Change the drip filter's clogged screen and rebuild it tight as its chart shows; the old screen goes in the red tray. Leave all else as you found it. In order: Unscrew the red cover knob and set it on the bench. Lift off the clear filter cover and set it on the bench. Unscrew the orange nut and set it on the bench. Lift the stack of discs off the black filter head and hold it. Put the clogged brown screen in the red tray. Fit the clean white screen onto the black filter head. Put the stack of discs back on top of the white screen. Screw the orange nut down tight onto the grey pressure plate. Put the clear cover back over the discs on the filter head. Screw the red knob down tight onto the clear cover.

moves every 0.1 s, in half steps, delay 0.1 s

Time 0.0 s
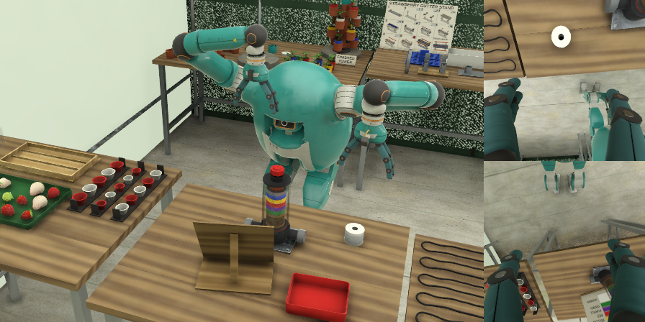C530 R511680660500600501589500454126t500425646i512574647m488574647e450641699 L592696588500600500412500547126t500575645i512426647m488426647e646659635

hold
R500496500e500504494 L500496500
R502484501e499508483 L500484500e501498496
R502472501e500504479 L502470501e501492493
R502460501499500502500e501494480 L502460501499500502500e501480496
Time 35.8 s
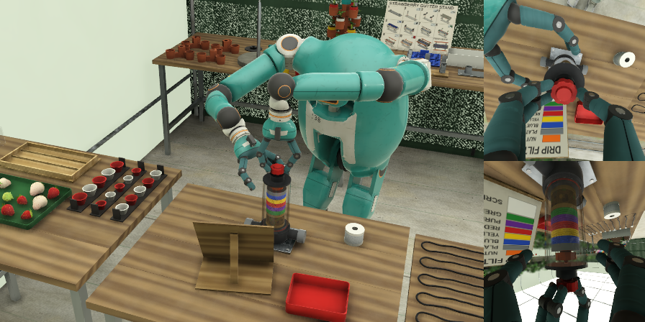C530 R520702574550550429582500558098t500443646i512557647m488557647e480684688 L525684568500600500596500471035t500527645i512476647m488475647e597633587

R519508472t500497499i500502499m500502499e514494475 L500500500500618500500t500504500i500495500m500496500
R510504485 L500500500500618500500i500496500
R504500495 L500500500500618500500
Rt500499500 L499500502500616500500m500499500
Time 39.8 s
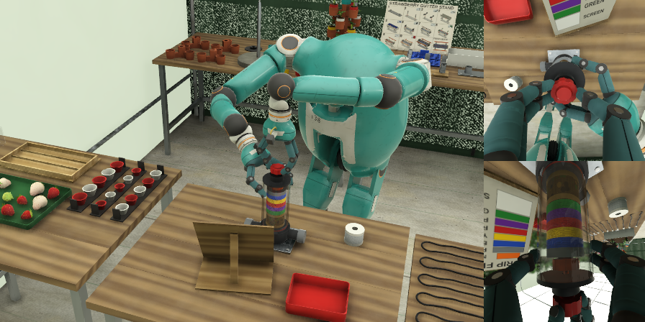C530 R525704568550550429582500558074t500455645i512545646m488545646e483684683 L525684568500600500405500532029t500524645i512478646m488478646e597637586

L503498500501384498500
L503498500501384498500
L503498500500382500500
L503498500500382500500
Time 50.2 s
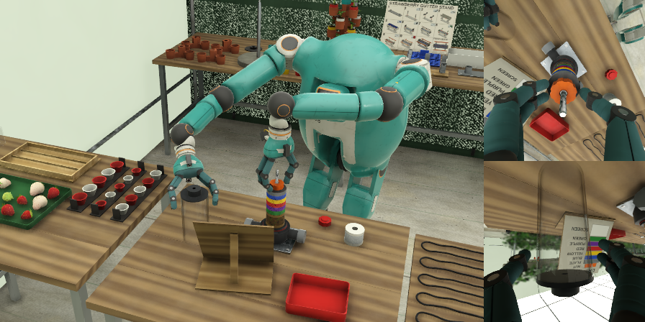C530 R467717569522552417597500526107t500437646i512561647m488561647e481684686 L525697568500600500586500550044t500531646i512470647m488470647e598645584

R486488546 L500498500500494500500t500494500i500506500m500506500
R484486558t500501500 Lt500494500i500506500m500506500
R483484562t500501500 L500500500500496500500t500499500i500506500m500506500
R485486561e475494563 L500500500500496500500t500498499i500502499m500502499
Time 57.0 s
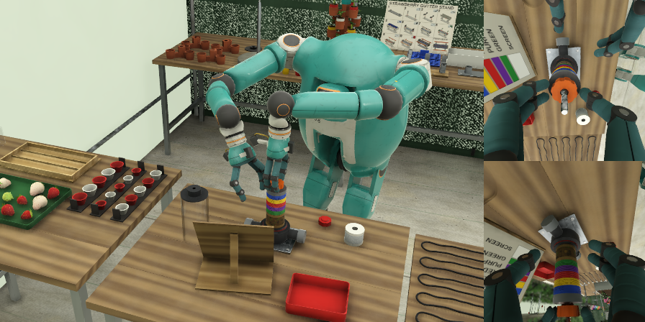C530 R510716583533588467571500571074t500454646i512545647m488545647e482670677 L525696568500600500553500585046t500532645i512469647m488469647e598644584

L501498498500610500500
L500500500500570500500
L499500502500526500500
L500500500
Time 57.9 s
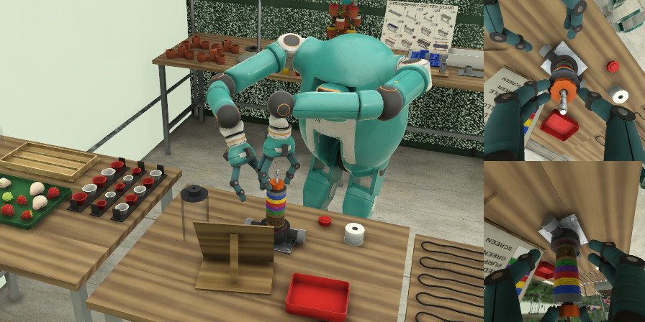C530 R510716583533588467571500571074t500454646i512545647m488545647e482670677 L525696568500600500593500536040t500529645i512472647m488472647e598645584

L500500500500494500500t500495500i500505500m500506500
L500500500500496500500i500505500m500506500
L500500500500496500500t500499500i500501500m500502500
L500500500500496500500t500491497i500507498m500507497
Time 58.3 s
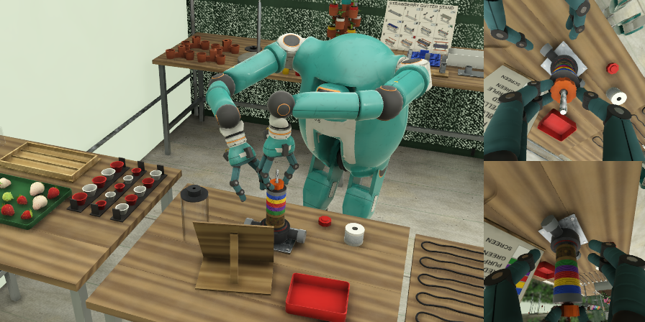C530 R510716583533588467571500571074t500454646i512545647m488545647e482670677 L525696568500600500592500539032t500525646i512476647m488477647e598644584

L500500500500488500500t500482493i500514495m500514494
L500500500500448500500t500476490i500519493m500519493
L500498500500406500500i500518494m500517494
L500498500500386500500t500477491m500517494
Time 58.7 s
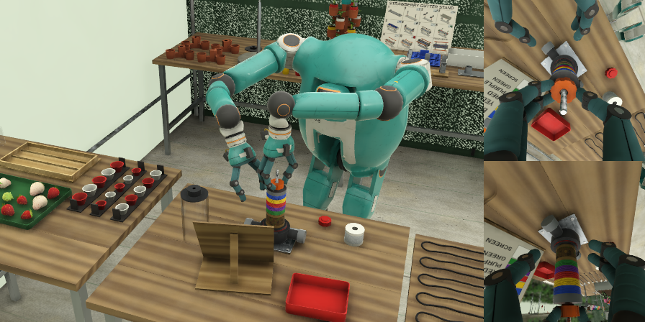C530 R510716583533588467571500571074t500454646i512545647m488545647e482670677 L525697568500600500583500555029t500524645i512477646m488479646e598645584

L498498499500382500500
L498498499500382500500
L498498499500382500500
L500498497500382500500
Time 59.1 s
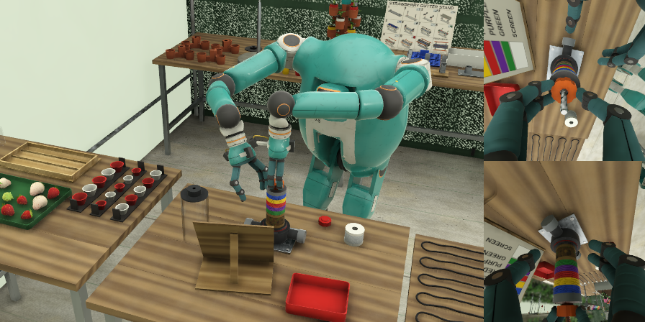C530 R510716583533588467571500571074t500454646i512545647m488545647e482670677 L525696568500600500512500599029t500524645i512477646m488479646e598644584

L500498497500382500500
L500498497500382500500
L501498496500382500500
L501498496500382500500
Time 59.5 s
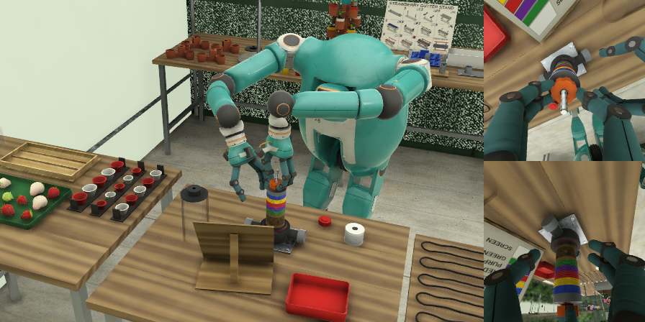C530 R510716583533588467571500571074t500454646i512545647m488545647e482670677 L525696568500600500431500572029t500524645i512477646m488479646e598644584

L501498496500382500500
L502498494500382500500
L504498495500382500500
L504498495500382500500
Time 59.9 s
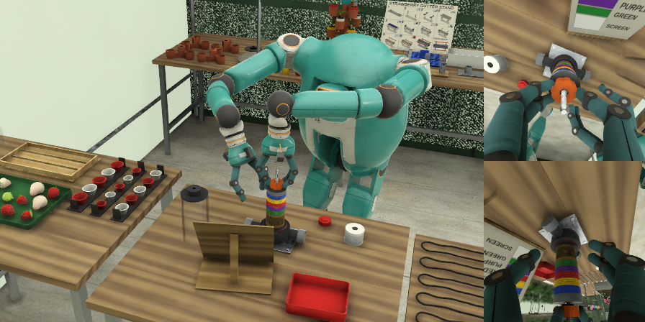C530 R509716583533588467571500571074t500454646i512545647m488545647e482670677 L525696568500600500400500493029t500524645i512477646m488479646e598643584

L504498495500380500500
R503500500 L505498497500380500500
L505498497501382498500
L505498497501382498500
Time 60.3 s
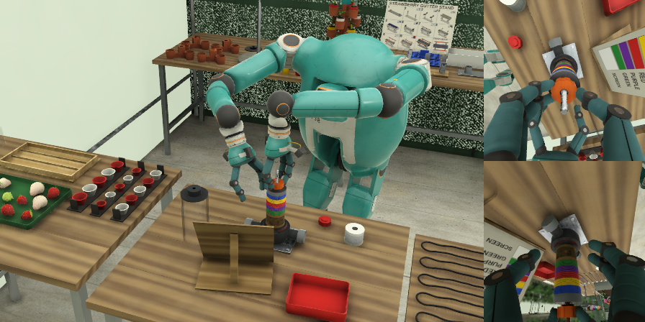C530 R510716583533588467571500571074t500454646i512545647m488545647e482670677 L524696568499600500442499418029t500524645i512477646m488479646e598643584

L506498500500382500500
L506498500500382500500
L506498500501382498500
L504498501501382498500
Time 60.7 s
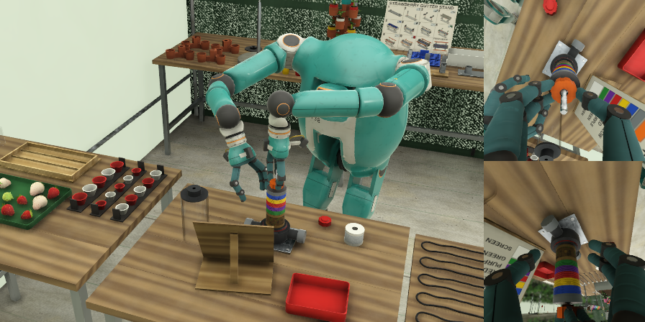C530 R510716583533588467571500571074t500454646i512545647m488545647e482670677 L525696568499600500526500404029t500524645i512477646m488479646e598642584

L504498501501382498500
L504498501500382500500e502488501
L503498503500390500500
L502498501500432500500
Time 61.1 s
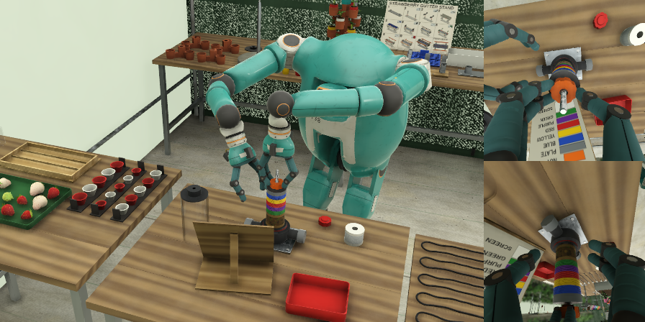C530 R510716583533588467571500571074t500454646i512545647m488545647e482670677 L525696567500600500591500459029t500524645i512477646m488479646e598641585

L502498501500476500500
hold
hold
L502498501501502498500t500482494i500514496m500513496
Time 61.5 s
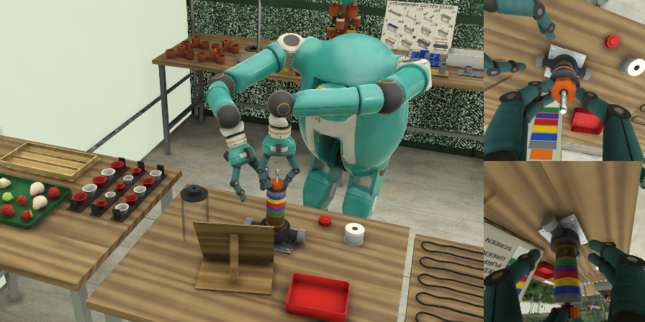C530 R510716583533588467571500571074t500454646i512545647m488545647e483670677 L525696567500600499599500489029t500524645i512477646m488479646e598640585

L502498501500504500500t500494498i500505499m500504499
L502498501500504500500t500501500i500499500m500499500
L502500501500512500500t500502500i500498500m500498500
L500500500500552500500t500503500i500497500m500497500
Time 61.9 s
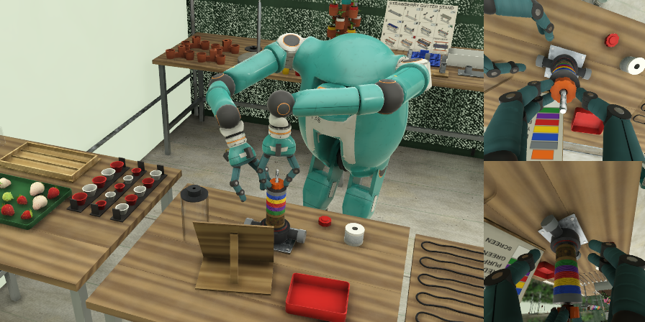C530 R510716583533588467571500571074t500454646i512545647m488545647e483670677 L525696567500600500599500487031t500525645i512476647m488478647e598640585

L500500500500596500500t500504500i500497500m500497500
L502500501500614500500t500505500i500495499m500492499
L500500500500618500500t500504500m500492499
L500500500500618500500t500503500i500497500m500495500
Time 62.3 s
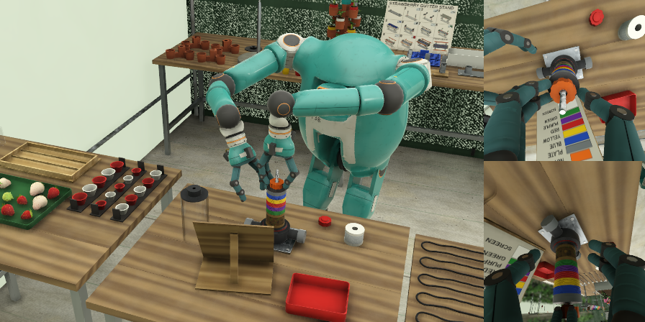C530 R510716583533588467571500571074t500454646i512545647m488545647e483670677 L525696568500600500575500434040t500529645i512472647m488473647e598641584

L499500502498618499500m500499500
L500500500498618499500
L500500500500618500500
L500500500500618500500
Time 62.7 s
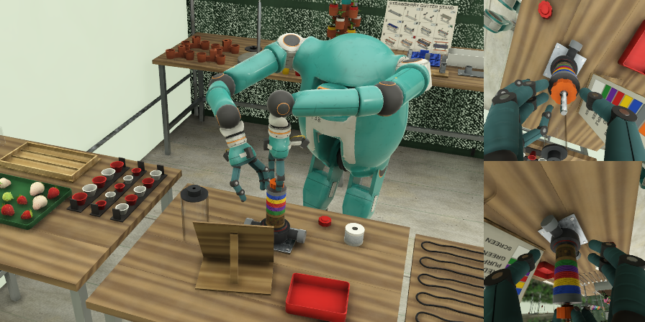C530 R510716583533588467571500571074t500454646i512545647m488545647e483670677 L525696568500600500496500400046t500532645i512468647m488468646e598642585

L500500500500618500500
L500500500500618500500
L500500500500618500500
L500498500500618500500
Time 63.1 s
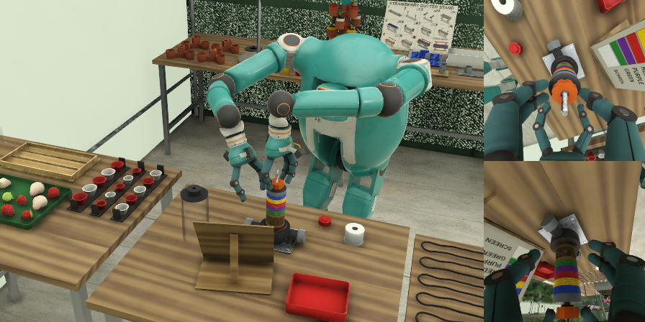C530 R510716583533588467571500571074t500454646i512545647m488545647e483670677 L525696568500600500420500440046t500532645i512468647m488468646e598642584

L500500500500618500500
L500500500499618502500
L500500500499618502500
L498498499500618500500
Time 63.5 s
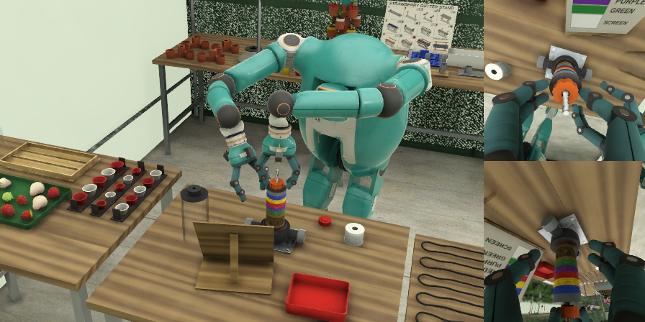C530 R510716583533588467571500571074t500454646i512545647m488545647e483670677 L525696568500600500403500524046t500532645i512468647m488468646e598643584

L500500500500618500500
L499500502500618500500
L500500500500618500500
L500500500500618500500
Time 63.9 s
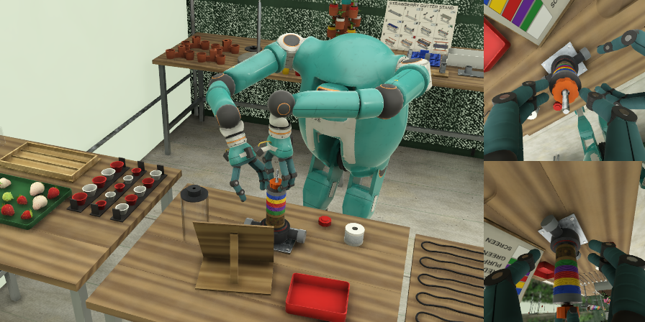C530 R510716583533588467571500571074t500454646i512545647m488545647e483670677 L525696568500600500457500590046t500532645i512468647m488468646e598643584

L501500498500618500500
L500500500500618500500
L500500500500618500500
L500500500500618500500
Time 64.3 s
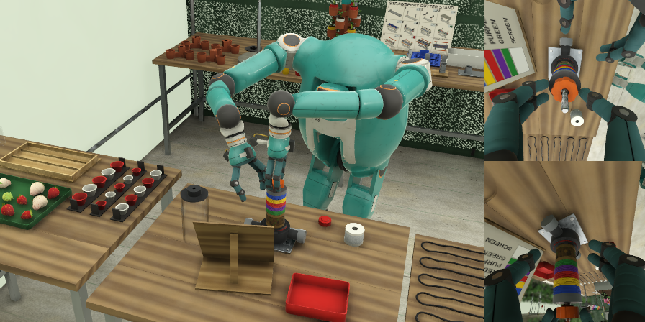C530 R510716583533588467571500571074t500454646i512545647m488545647e483670677 L525696568500600500543500590046t500532645i512468647m488468646e598644584

L500500500500610500500
L500500500499568502500
L500500500499524502500
hold
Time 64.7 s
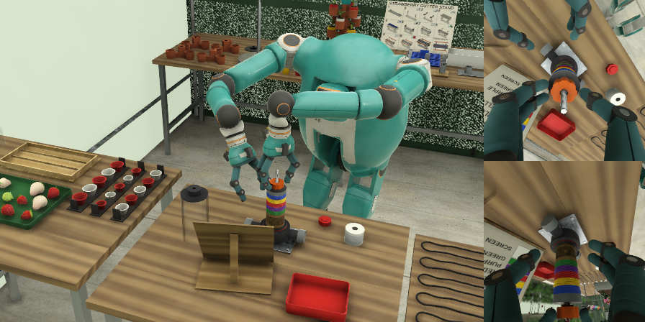C530 R510716583533588467571500571074t500454646i512545647m488545647e483670677 L525696568500600500592500538046t500532645i512468647m488468646e598644584

L500500500
Lt500496500i500504500m500504500
L500500500500498500500i500505500
L500500500500496500500t500496500i500505500m500504500
L500500500500496500500t500496500i500505500m500504500
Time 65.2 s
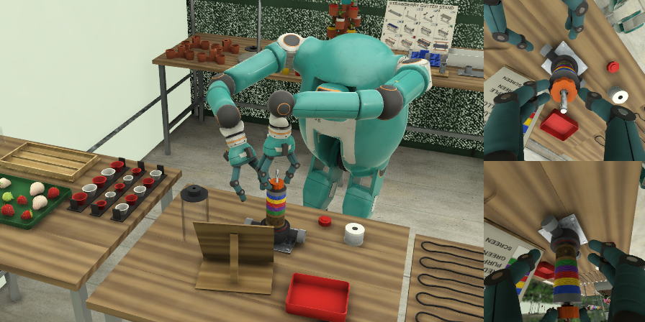C530 R510716583533588467571500571074t500454646i512545647m488545647e483670677 L525696568500600500593500537041t500529645i512471647m488471646e598644584

L500500500500496500500t500496500i500505500m500504500
L500500500500494500500t500496500i500505500m500504500
Lt500501500i500500499m500504500
L500500500500496500500m500504500
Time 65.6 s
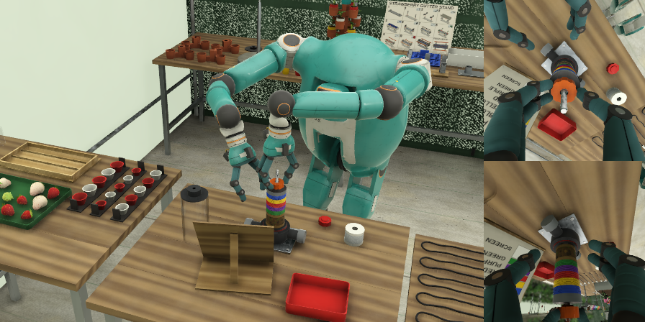C530 R510716583533588467571500571074t500454646i512545647m488545647e483670677 L525696568500600500591500540034t500526645i512475647m488475646e598644584

L500500500500488500500t500499500i500502500m500499500
L500500500500448500500t500490498i500508499m500505499
L500500500500406500500t500485495i500512497m500509497
L500500500500386500500t500489497i500509498m500507498
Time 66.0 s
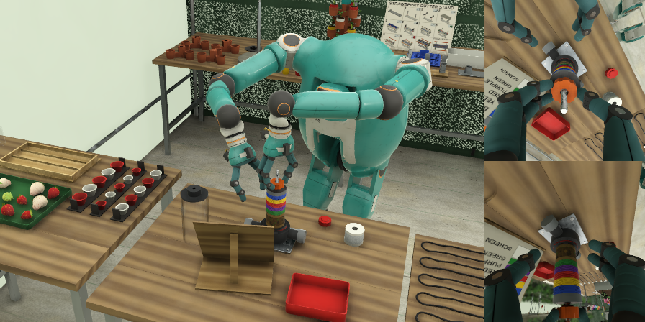C530 R510716583533588467571500571074t500454646i512545647m488545647e483670677 L525696568500600500583500556032t500525645i512476647m488477646e598644584

L500498500500384500500t500487496i500510497m500507498
L498498499500382500500t500485495i500512496m500508497
L498498499500382500500t500483494i500514496m500510497
L498498499500382500500t500480492i500515495m500511496
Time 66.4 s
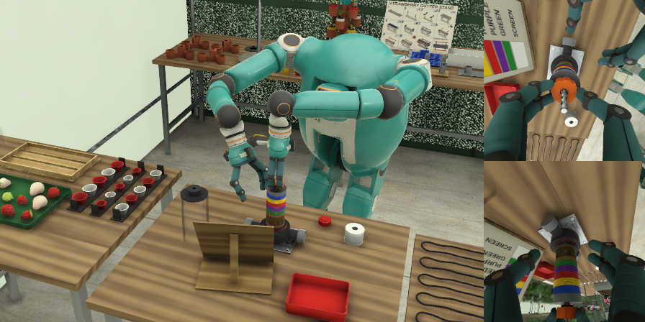C530 R510716583533588467571500571074t500454646i512545647m488545647e483670677 L525696568500600500511500599029t500525645i512477646m488479646e598644584

L500498497500382500500t500478492i500517495m500513496
L500498497500382500500t500477491i500518494m500514496
L498498496500382500500
L500498494500382500500
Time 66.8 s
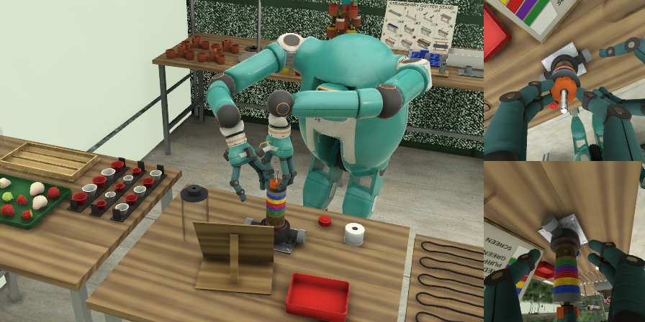C530 R510716583533588467571500571074t500454646i512545647m488545647e483670677 L525696568500600500431500572029t500524645i512477646m488480646e598643584

L501498496500382500500
L501498496498382499500
L502498494498382499500
L502498494500382500500
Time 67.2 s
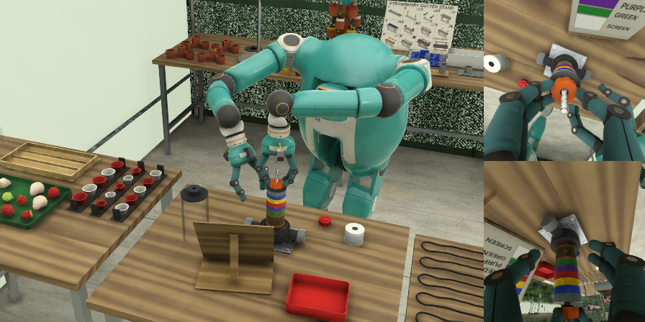C530 R510716583533588467571500571074t500454646i512545647m488545647e483670677 L525696568501600500400501493028t500524645i512477646m488480646e597643585

L504498495500382500500
L504498495498382499500
L504498495498382499500
L505498497500382500500
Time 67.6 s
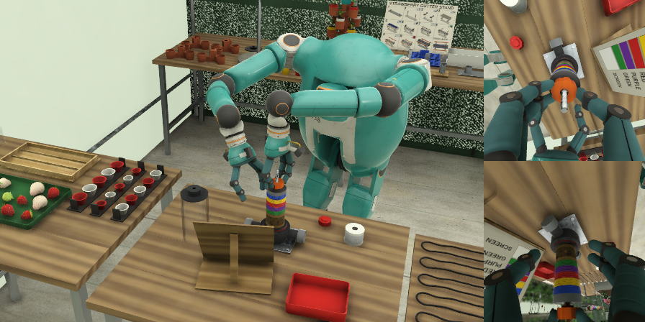C530 R510716583533588467571500571074t500454646i512545647m488545647e483670677 L524696568501600500442501419028t500524645i512477646m488480646e597642585

L505500497500382500500
L504500498500382500500
L506498500500382500500
L506498500501382498500
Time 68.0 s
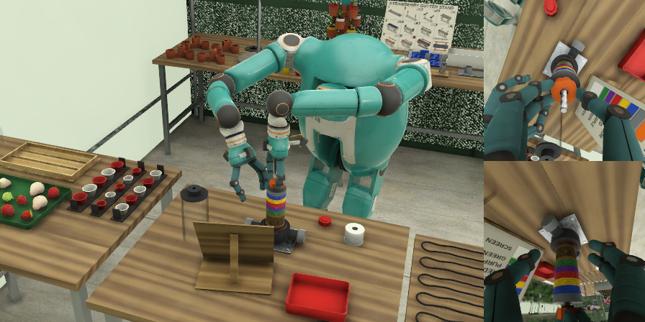C530 R510716583533588467571500571074t500454646i512545647m488545647e483670677 L524696568500600500526500403028t500524645i512477646m488480646e598642585

L504500501501382498500
L504500501500382500500
L503500503500390500500
L502500501501430498500
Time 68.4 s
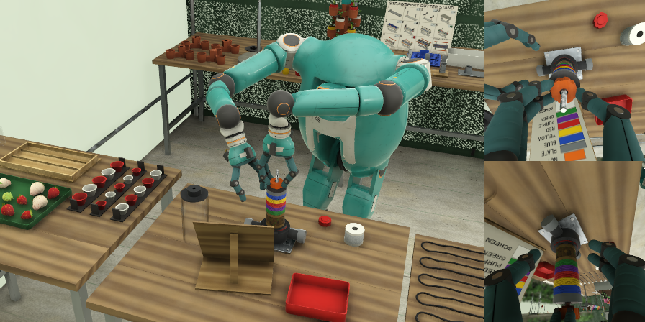C530 R510716583533588467571500571074t500454646i512545647m488545647e483670677 L525696567499600500591500459028t500524645i512477646m488479646e598641585

hold
hold
Lt500484494i500514496m500509497
Lt500488496i500511497m500507498
Lt500496499i500504499m500503499
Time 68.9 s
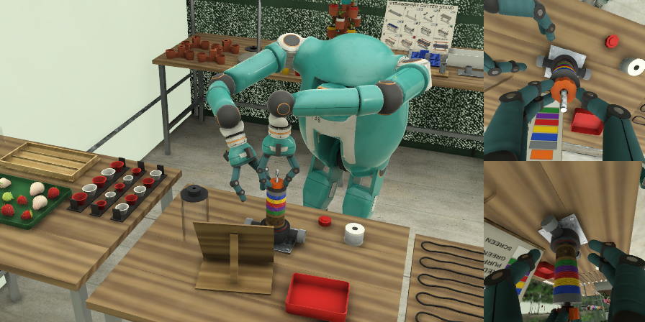C530 R510716583533588467571500571074t500454646i512545647m488545647e483670677 L525696567500600500599500488029t500524645i512477646m488479646e598641585

L502500501500504500500t500501500i500499500m500499500
Lt500502500i500498500m500498500
L502500501500512500500t500503500i500497500m500497500
L500500503500552500500t500504500i500497500m500496500
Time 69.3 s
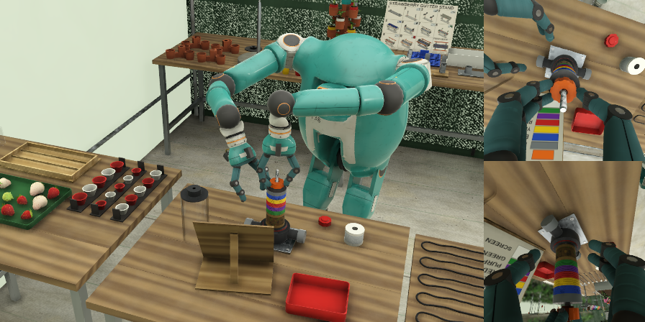C530 R510716583533588467571500571074t500454646i512545647m488545647e483670677 L525696567500600500599500486033t500526645i512474647m488477646e598641585

L500500500500594500500t500505500i500495500m500492500
L500500500500614500500t500504500m500492500
L500500500500618500500m500495500
L500500500500618500500m500499500
